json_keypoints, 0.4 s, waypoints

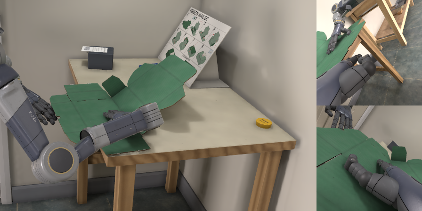R 499 -150 754, 4 32 -95, 8 94 32, 70, tips 94 65 66, 27 145 96, 4 155 99, -18 146 96, -42 122 86. L 285 102 734, 8 -15 -99, -45 88 -17, 49, tips 46 -84 63, 27 -144 97, 5 -153 102, -18 -145 97, -40 -122 85. Base. Camera -85 -1152 1389, 54 74 -40, 83 -56 9
{"right": {"points": [494.1, -188.4, 868.0, 495.0, -192.5, 739.9, 502.4, -107.6, 768.9], "thumb": [94.2, 65.1, 66.1], "index": [26.7, 144.8, 95.6], "middle": [4.0, 155.5, 99.4], "ring": [-18.3, 146.2, 96.4], "little": [-41.5, 122.2, 85.8]}, "left": {"points": [275.6, 119.2, 852.6, 269.6, 131.8, 728.5, 300.7, 71.5, 740.0], "thumb": [45.8, -84.4, 62.6], "index": [27.1, -143.7, 97.0], "middle": [4.5, -153.0, 101.9], "ring": [-17.6, -144.9, 97.1], "little": [-40.0, -122.4, 85.5]}, "base": [0.0, 0.0, 0.000]}

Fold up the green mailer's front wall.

{"right": {"points": [494.7, -183.4, 856.5, 494.4, -188.8, 730.8, 501.0, -116.3, 750.3], "thumb": [94.8, 62.7, 68.3], "index": [28.0, 137.5, 102.9], "middle": [3.8, 147.0, 108.5], "ring": [-19.1, 142.4, 100.8], "little": [-42.0, 119.0, 89.1]}, "left": {"points": [300.0, 106.4, 909.6, 291.4, 125.7, 786.6, 323.1, 64.9, 794.2], "thumb": [45.6, -84.4, 62.6], "index": [27.2, -144.0, 96.2], "middle": [5.0, -153.2, 102.4], "ring": [-18.3, -145.3, 96.3], "little": [-40.6, -124.3, 83.0]}, "base": [0.1, 0.1, 0.000]}
